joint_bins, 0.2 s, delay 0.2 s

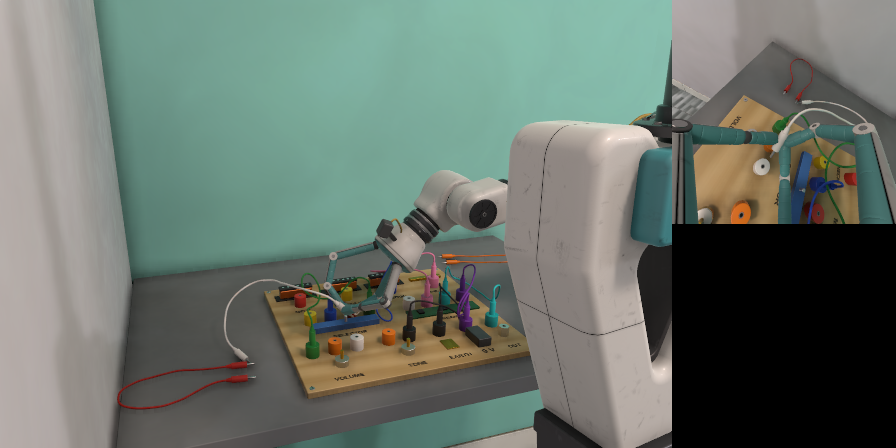R joints 85 47 -104 128 71 -31 92, 483 76 76, 10 73 -68, 99 -13 0, 4, tips 0 -14 166, 5 3 166, -4 3 166. Torso joints 334. Base. Camera -262 416 516, 86 -40 -31, -43 -90 -1

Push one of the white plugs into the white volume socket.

128 128 127 127 129 129 127 8 128 128 128 128 128 128 128 128 128 128 128 128 128
